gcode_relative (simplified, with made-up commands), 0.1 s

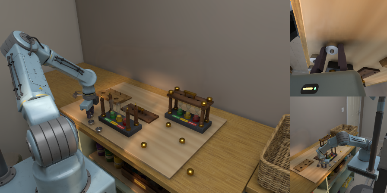R 415 340 27, 0 0 -100, 87 50 0, 31. Base. Camera -135 -514 614, 67 59 -45, 65 -76 -1

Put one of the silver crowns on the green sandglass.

G91 G1 X-0.2 Y-0.2 Z1.0 A0.0 B0.0 C0.0 S0.0
